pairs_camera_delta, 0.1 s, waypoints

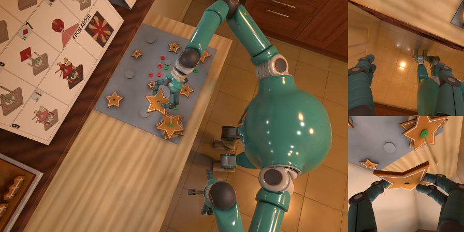R -59 -70 892, -49 60 63, 56 77 -29, 61, tips 0 -44 145, 12 40 137, -12 28 134. L 127 290 780, -2 31 95, 10 -94 31, 126, tips 0 75 145, 12 -74 147, -12 -74 147. Base. Camera 1058, 2 -31 -95

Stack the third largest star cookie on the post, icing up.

R: position x=+42 y=+34 z=-21 rotation rx=+0.1 ry=-2.0 rz=-6.4 grip=-14 thumb thumb_x=+0 thumb_y=+11 thumb_z=-1 index index_x=+0 index_y=-12 index_z=-2 middle middle_x=+0 middle_y=+0 middle_z=-1 | L: position x=+0 y=+0 z=+0 rotation rx=+0.2 ry=-0.6 rz=+0.2 | base forward=+0 left=+0 turn_left=+0.0
